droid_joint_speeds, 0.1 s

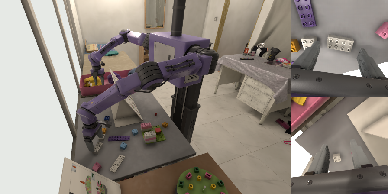R joints 119 79 42 107 -67 -83 -6, 441 -420 153, 0 0 -100, -82 58 0, 47. L joints 92 2 40 53 -36 -63 13, 596 86 57, 0 0 -100, 66 75 0, 83. Torso joints 827. Base. Camera 615 673 667, -41 -75 -53, -88 48 0

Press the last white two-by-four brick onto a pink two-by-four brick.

[0.01, 0.01, 0.00, 0.01, 0.00, -0.01, 0.01, 0.50, 0.01, 0.01, 0.00, 0.02, 0.00, 0.01, 0.00, 0.11, 0.000, 0.000, 0.000, 0.00]
